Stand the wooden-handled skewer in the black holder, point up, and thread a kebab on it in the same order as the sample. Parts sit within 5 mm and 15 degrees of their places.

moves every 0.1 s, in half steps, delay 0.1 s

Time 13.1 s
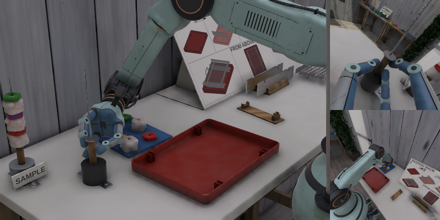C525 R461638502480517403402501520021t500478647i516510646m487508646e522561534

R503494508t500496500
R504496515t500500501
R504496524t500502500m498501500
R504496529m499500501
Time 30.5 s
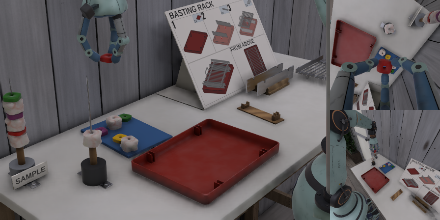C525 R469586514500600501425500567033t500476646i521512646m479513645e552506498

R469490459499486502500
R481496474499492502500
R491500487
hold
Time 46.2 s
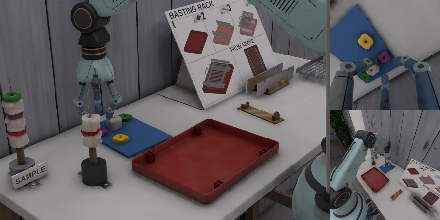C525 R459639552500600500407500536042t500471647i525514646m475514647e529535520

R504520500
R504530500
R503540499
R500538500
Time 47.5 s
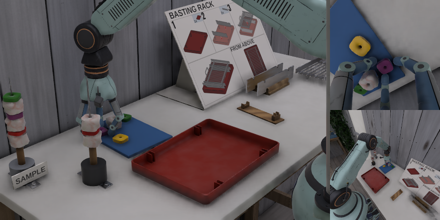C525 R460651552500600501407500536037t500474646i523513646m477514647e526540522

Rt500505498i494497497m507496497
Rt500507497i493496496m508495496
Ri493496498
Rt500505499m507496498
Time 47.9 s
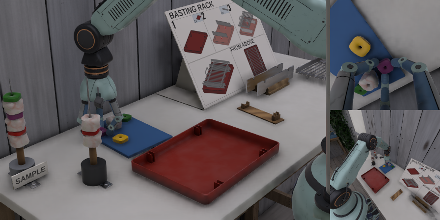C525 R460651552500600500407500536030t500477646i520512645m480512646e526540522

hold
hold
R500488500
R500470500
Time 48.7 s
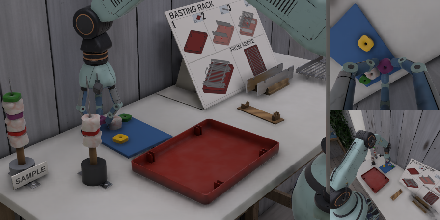C525 R460637550500600500407500537030t500477646i520511646m480512646e530531518

R504404449500510500500i496497498m505497498
R504406444500512500500i495497498m506496497
R504406444499512497500t500506498i494496498
R504406444499510497500
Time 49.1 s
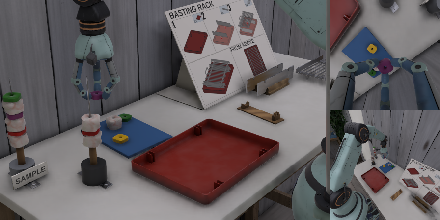C525 R461616539499600500411499545030t500477646i520511645m480512646e538520511

R503404442500510500500i494497498
R504406440500512500500
R505412434498512499500
R504424425498512499500
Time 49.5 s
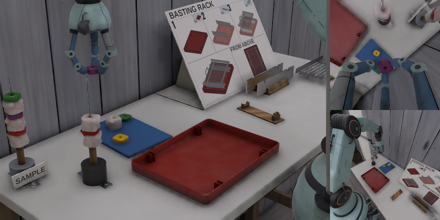C525 R462595526499600501415499552030t500477646i520512646m480512646e545512503

R505448423499510497500
R505466423499508497500
R504484440498506499500
R503494461
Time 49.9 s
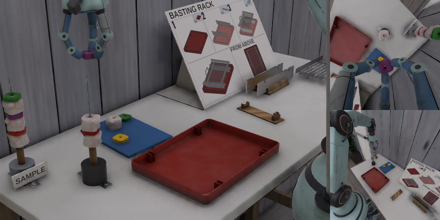C525 R463585509500600500419500558030t500477646i520512646m480512646e548508497

R502498481
R500500496
hold
hold
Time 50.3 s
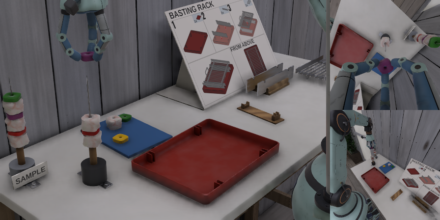C525 R463584506500600500419500559030t500477646i520512646m480512646e548508497

R500506491
R499514479
R498522472
R499526473
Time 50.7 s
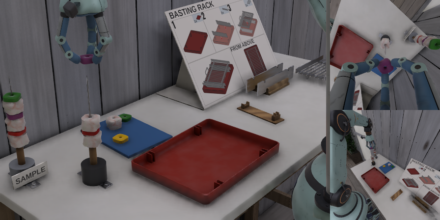C525 R463586503500600500419500559030t500477646i520512646m480512646e548508495

R499528484
R498528495
R500534500
R500540500
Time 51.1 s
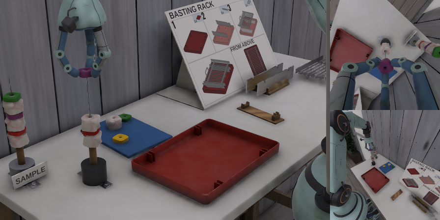C525 R463593500500600500419500559030t500477646i520512646m480512646e546509495

R501552498
R500564500
R500568500
R500562500
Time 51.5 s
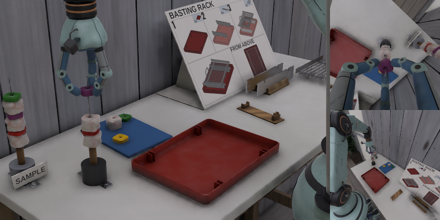C525 R463605500500600500419501559030t500477646i520512646m480512646e543512495

R502546501
R502530501
R500514500
hold
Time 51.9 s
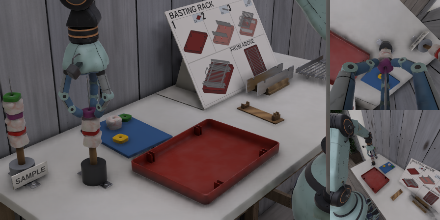C525 R463614500500600499419501559030t500477646i520512646m480512646e540513496

hold
Rt500504498i496497498m505496498
Rt500501500i499499500m502499500
Rt500499500i501501500m499501500
Rt500497500i503502500m497502500
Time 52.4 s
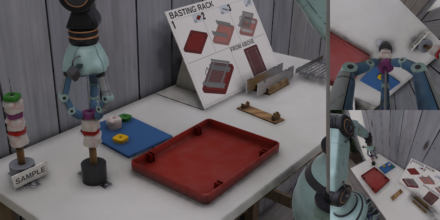C525 R463614500500600500419500559032t500476646i521512646m479512646e541513496

Rt500497500i503502500m497502500
Rt500497500
Rt500498500i502501500m498501500
Rt500498500i502501500m498501500
hold
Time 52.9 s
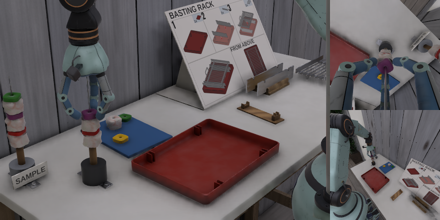C525 R463614500500600500419500559041t500472646i525515646m475515646e541513496

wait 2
R500488500t500499500
R501472503t500494500i505503500m495502500
R501456512
R502450528
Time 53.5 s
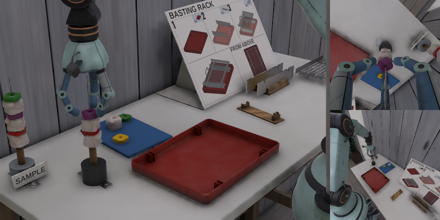C525 R463610500500600500419500559047t500468646i527516646m473516646e543512496

R506468558
R508492587
R509518599500496500500
R509538595500492500500
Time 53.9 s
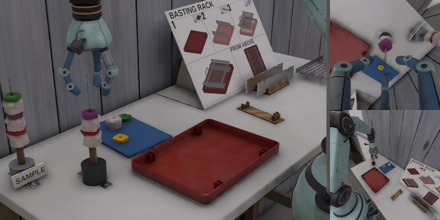C525 R464605515500600499419500558053t500466646i530517646m470517646e544512502

R507550589502490501500
R505554588502488501500
R507554589502488501500
R507556589502490501500
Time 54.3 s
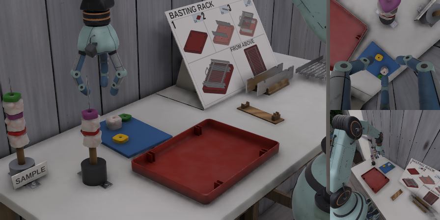C525 R466616535500600499414500551053t500465646i530518646m470517646e540518511

R506558587502490501500
R504556581500490500500
R505554569
R506550558502496501500
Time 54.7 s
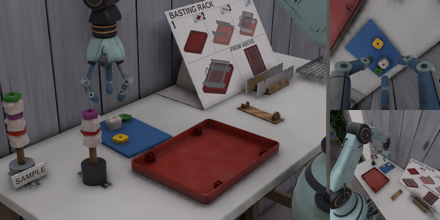C525 R467628553500600499411501545053t500465646i530518646m470517646e535526520

R503538541
R502526525
R499512511
hold
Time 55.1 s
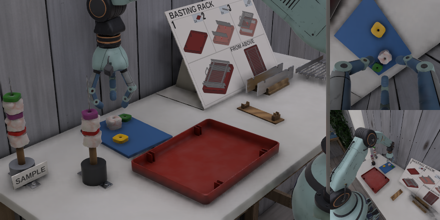C525 R468636561500600499410500544053t500465646i530518646m470517646e534531524

hold
R500510500
R502522501
R503534499
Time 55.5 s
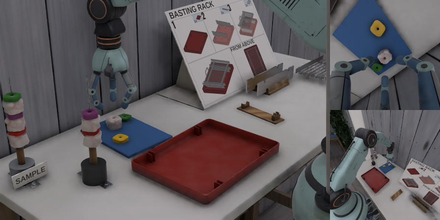C525 R468637561500600500410500544053t500465646i530518646m470517646e533532524

R501540498
R500540500
R500532500
R500524500
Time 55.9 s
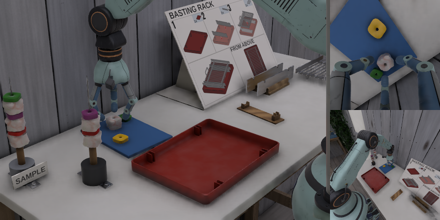C525 R468645561500600500410500544053t500465646i530518646m470517646e531535526

R500518500
hold
R500502500
Rt500505500i496497500m505497500
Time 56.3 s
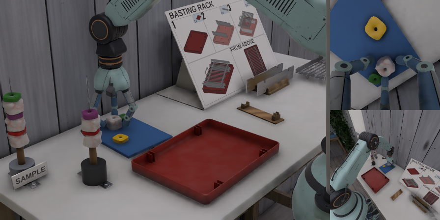C525 R468648561500600500410500544053t500465646i530518646m470517646e530537526

Rt500511500i491494500m510494500
Rt500511500i491494500m510494500
Rt500504501i496498501m501500500
Rt500500499i497499498m504498498
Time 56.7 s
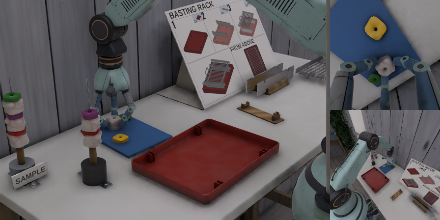C525 R468648561500600500410500544038t500474647i524513647m476513647e530536526

Rt500503497i493496496m508496496
Rt500502499i496498498m505497498
Rt500502499i497499499m504498498
Ri496499499m505498498
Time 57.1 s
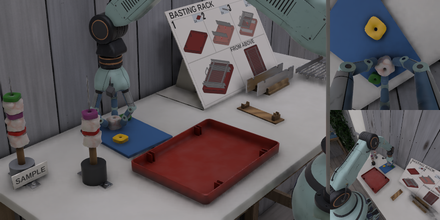C525 R468648561500600500410500544037t500473646i523513646m477512646e530537526

Rt500504498i495498498m506498498
Ri494497498
R500498500m506497498
R500486500t500503499
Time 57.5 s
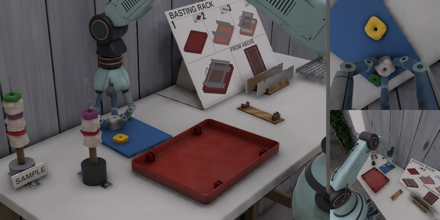C525 R468648561500600500410500544037t500474645i523513646m477513646e530536526

R500472500
R499450497
R499432493i495497498
R498418477500502500500
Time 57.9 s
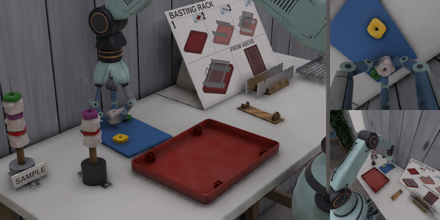C525 R468640561500600500410500544037t500474645i523513646m477513646e533531524

R496414456501506498500
R496412443501506498500
R496416438498506499500
R495416436498508499500
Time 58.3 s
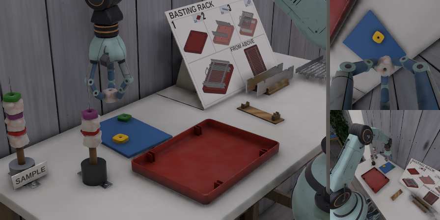C525 R467621551500600501412499547037t500474645i523513646m477513646e539521516

R496418434498508499500
R494418433498506499500
R495420436500506500500
R495418436500506500500
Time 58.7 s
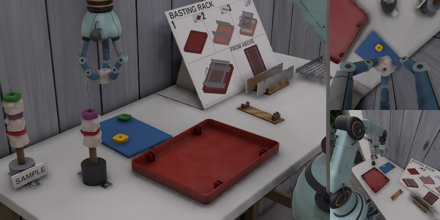C525 R466603536500600500415500552037t500474645i523513646m477513646e545513508

R494420433499506497500
R493428426499506497500
R492440419498506499500
R493458421498506499500
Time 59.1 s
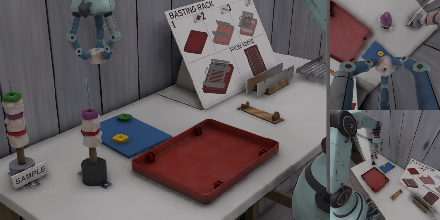C525 R465587521500600501417500556037t500474645i523513646m477513646e548509501

R496476429500506500500
R497488446
R496496465
R497500483
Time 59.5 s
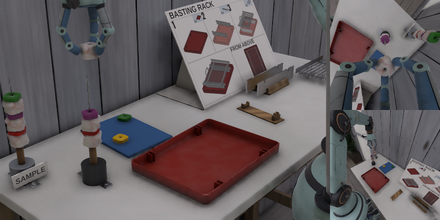C525 R464582507500600501419499559037t500474645i523513646m477513646e549507497

R498500495498500499500
R500500500
hold
R501500498
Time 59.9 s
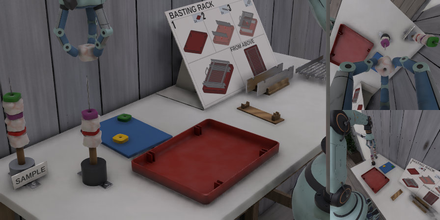C525 R463582505500600500419500559037t500474645i523513646m477513646e549508496

R500506491
R500514482
R498520477
R497522474
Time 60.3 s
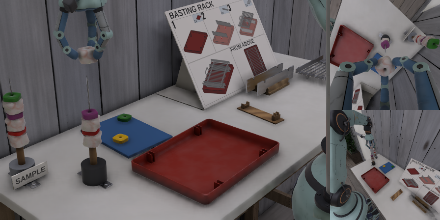C525 R463584503500600500419500559037t500474645i523513646m477513646e548508495

R497524483
R499528493
R501530498
R500532500
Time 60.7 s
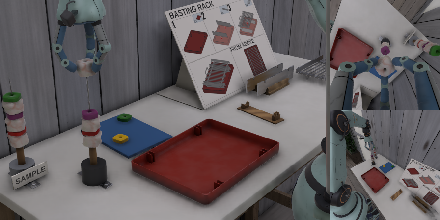C525 R463590500500600500419500559037t500474645i523513646m477513646e547509495

R502546501
R500558500
R500560500
R500554500
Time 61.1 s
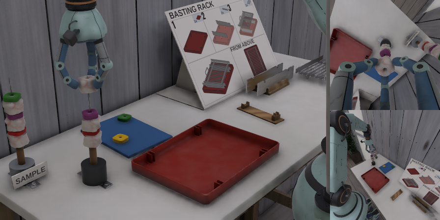C525 R463600500500600500419500559037t500474645i523513646m477513646e544511495

R500540500
R500528500
R500514500
hold
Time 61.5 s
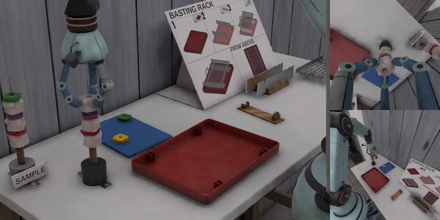C525 R463608500500600500419500559037t500474645i523513646m477513646e542512495

hold
hold
Rt500502500i497498499m503498499
Rt500499500i499500500m501500500
Rt500498500i502501500m498501500
